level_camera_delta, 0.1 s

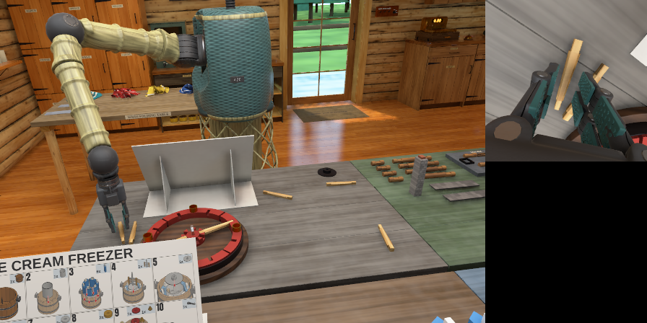R -441 649 942, 1 100 0, 92 -1 39, 30. Base. Camera 696, -2 43 90, 100 5 0

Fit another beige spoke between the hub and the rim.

R500507501500500500500 B500500500
